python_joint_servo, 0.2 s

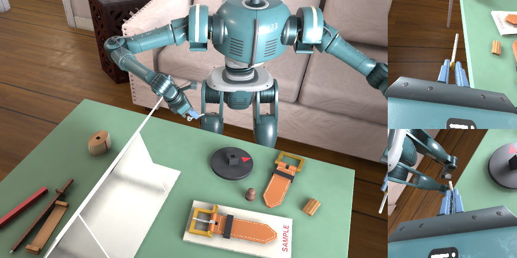R joints 49 75 -55 123 -67 78 -71, 311 -215 92, -23 55 -81, 93 38 0, 5. L joints 53 56 -46 68 -87 53 -36, 635 399 79, 62 -38 -69, -52 -85 0, 15. Torso joints 431. Base. Camera 1362 -185 979, -74 -2 -67, -3 100 0
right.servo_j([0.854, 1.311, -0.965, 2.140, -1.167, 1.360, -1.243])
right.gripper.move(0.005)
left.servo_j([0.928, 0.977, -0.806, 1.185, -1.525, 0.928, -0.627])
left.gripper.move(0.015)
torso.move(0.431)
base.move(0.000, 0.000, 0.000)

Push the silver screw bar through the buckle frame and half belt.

right.servo_j([0.854, 1.312, -0.965, 2.141, -1.167, 1.359, -1.243])
right.gripper.move(0.000)
left.servo_j([0.927, 0.979, -0.806, 1.188, -1.525, 0.927, -0.626])
left.gripper.move(0.000)
base.move(0.006, 0.032, -0.003)
